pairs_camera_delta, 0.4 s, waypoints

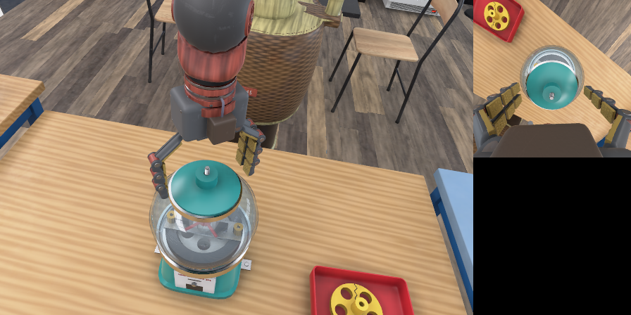R -50 37 551, -9 69 72, -88 29 -39, 132. Base. Camera 1422, 9 -68 -73

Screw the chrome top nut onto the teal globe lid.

position x=+1 y=-59 z=-48 rotation rx=+0.3 ry=-1.5 rz=-1.5 grip=-40 | base forward=+0 left=+0 turn_left=+0.0
